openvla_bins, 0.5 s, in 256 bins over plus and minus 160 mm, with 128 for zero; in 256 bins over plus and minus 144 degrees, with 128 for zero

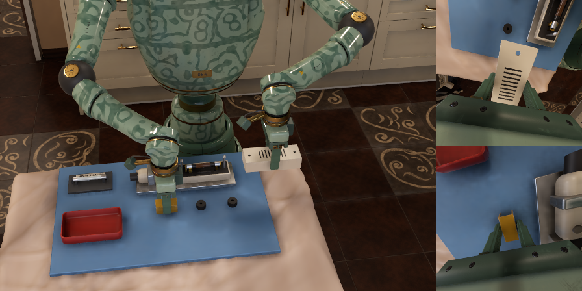R -135 151 1588, -1 76 65, -13 -64 76, 32. L 138 28 1562, -1 76 65, -13 -65 75, 56. Base. Camera 1949, 0 -76 -65

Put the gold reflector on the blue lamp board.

128 119 121 128 128 128 98 128 128 128 128 128 128 117 128 128 128
